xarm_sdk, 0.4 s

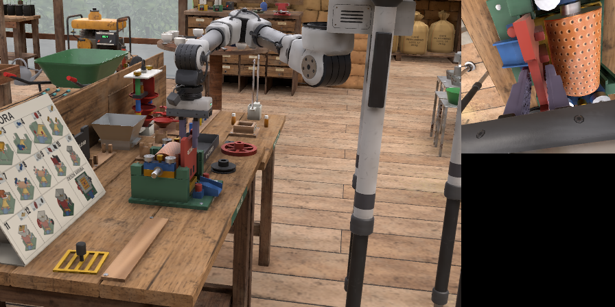R 576 111 946, 0 0 -100, 100 0 0, 20. Base. Camera 191 1586 1399, 17 -94 -30, -98 -19 2
arm.set_servo_cartesian([575.6, 111.4, 946.0, 179.9, -0.1, 90.2])
arm.set_gripper_position(154)
base.move(0.0, 0.0, 0.0)

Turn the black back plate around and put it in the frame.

arm.set_servo_cartesian([596.3, 108.2, 997.4, 179.8, -0.1, 79.3])
arm.set_gripper_position(200)
base.move(0.0, 0.1, 0.0)
